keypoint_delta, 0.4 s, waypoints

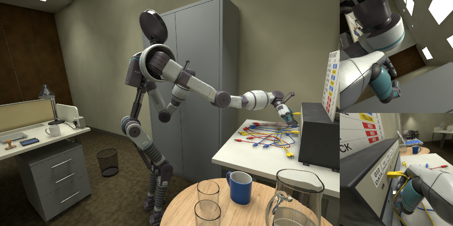R 798 402 1040, 43 78 -46, -70 -3 -71, 0, tips 20 45 134, 26 73 137, 9 56 79. L -4 -25 1620, -23 -18 96, 97 -1 24, 7, tips 24 -39 133, 26 -78 136, 9 -54 93. Base. Camera 1251, -2 24 97, 100 7 0

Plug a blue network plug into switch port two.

R498500502503501503496500497t507521488i505478487m500500500 L500500500496500499505500501t500500500i500500499m500500499 B500500500
